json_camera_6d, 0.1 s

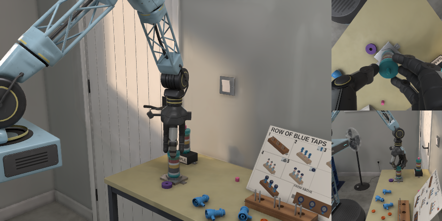R 29 150 1531, -2 97 24, 6 -24 97, 41, tips 0 -29 175, 30 20 176, 0 35 178, -30 21 176. Camera 1387, -2 -97 -25
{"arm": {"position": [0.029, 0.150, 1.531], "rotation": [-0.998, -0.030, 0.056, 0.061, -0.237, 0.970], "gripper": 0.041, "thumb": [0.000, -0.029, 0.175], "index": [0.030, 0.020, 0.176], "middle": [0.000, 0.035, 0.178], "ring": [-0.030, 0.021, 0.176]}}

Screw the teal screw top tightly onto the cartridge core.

{"arm": {"position": [0.027, 0.152, 1.533], "rotation": [-0.848, -0.142, 0.511, 0.530, -0.194, 0.825], "gripper": 0.026, "thumb": [0.000, -0.016, 0.171], "index": [0.030, 0.019, 0.175], "middle": [0.000, 0.017, 0.174], "ring": [-0.030, 0.020, 0.176]}}
